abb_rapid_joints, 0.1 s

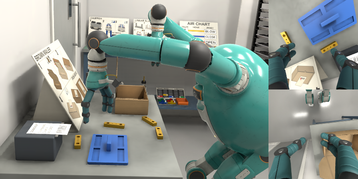R joints 145 61 -71 116 125 -97 1, 366 -69 173, 0 0 -100, 0 100 0, 40, tips 0 -29 145, 12 28 146, -12 28 146. L joints 138 85 -104 72 -69 93 75, 575 434 89, -1 -1 -100, 48 88 -1, 98, tips 0 58 146, 12 -57 147, -12 -57 147. Torso joints 337. Base. Camera 453 1366 451, 0 -96 -28, -100 -2 5
T_ROB_R: MoveAbsJ [145.1,60.8,-71.3,115.9,124.8,-97.3,1.1], vmax, fine, tool0;
T_ROB_R: g_MoveTo 40.3;
T_ROB_R: Set_thumb [0.0,-29.2,144.9];
T_ROB_R: Set_index [11.5,28.2,146.1];
T_ROB_R: Set_middle [-11.5,28.2,146.1];
T_ROB_L: MoveAbsJ [137.8,84.9,-103.5,71.7,-69.4,92.6,74.7], vmax, fine, tool0;
T_ROB_L: g_MoveTo 98.0;
T_ROB_L: Set_thumb [0.0,57.9,145.5];
T_ROB_L: Set_index [11.5,-57.2,146.6];
T_ROB_L: Set_middle [-11.5,-57.2,146.6];
Set_torso [336.7];
Set_base [0.0,0.0,0.0];

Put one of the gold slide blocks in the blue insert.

T_ROB_R: MoveAbsJ [144.9,60.9,-71.4,115.9,124.7,-97.2,1.0], vmax, fine, tool0;
T_ROB_R: g_MoveTo 41.8;
T_ROB_R: Set_thumb [0.0,-30.0,145.1];
T_ROB_R: Set_index [11.5,29.4,146.1];
T_ROB_R: Set_middle [-11.5,29.4,146.1];
T_ROB_L: MoveAbsJ [135.5,80.7,-106.1,61.6,-67.5,90.7,84.7], vmax, fine, tool0;
T_ROB_L: g_MoveTo 98.5;
T_ROB_L: Set_thumb [0.0,58.4,145.8];
T_ROB_L: Set_index [11.5,-57.4,146.3];
T_ROB_L: Set_middle [-11.5,-57.4,146.3];
